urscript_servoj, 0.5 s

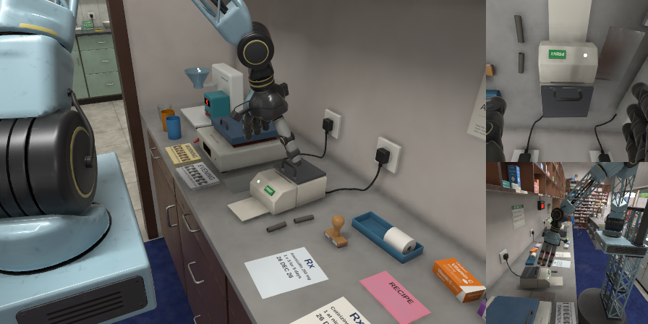R joints -73 34 -50 124 -120 -26 63, 579 307 203, 27 11 -96, -12 99 8, 152, tips 0 -92 176, 30 90 178, 0 91 178, -30 90 178. Torso joints 620. Camera 146 -476 613, 35 81 -46, 92 -40 -1
servoj([-1.2750, 0.5918, -0.8712, 2.1698, -2.0973, -0.4524, 1.0951])
rq_move(0)
set_thumb([0.000, -0.092, 0.176])
set_index([0.030, 0.090, 0.178])
set_middle([0.000, 0.091, 0.178])
set_ring([-0.030, 0.090, 0.178])
set_torso([0.620])

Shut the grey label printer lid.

servoj([-1.2895, 0.5757, -0.8874, 2.1810, -2.1123, -0.4628, 1.1053])
set_middle([0.000, 0.090, 0.179])
